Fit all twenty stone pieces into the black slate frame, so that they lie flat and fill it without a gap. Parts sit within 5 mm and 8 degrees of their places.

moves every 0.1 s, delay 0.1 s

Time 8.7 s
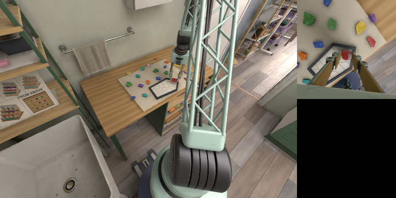C551 R557682452498600498597501475047e551496393

hold
hold
hold
hold
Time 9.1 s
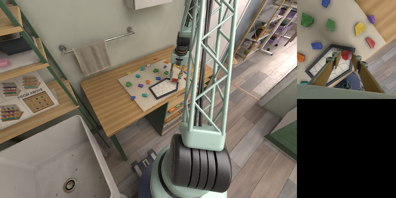C551 R558684453500600500597500475047e551497393

hold
R499505500
R499509500500499500500
R500510501
R501508500
R502505501
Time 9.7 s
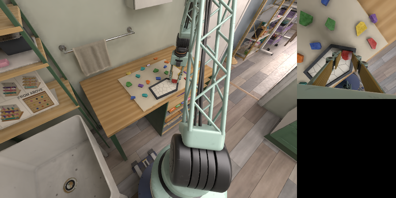C551 R558686453500600500597500476047e551499395

R503503502
hold
hold
hold
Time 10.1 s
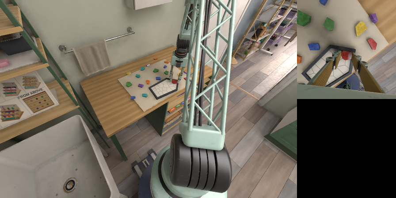C551 R559688454499600500597501475047e552501396

R500500500500500499510
R500500500500500499506
hold
hold
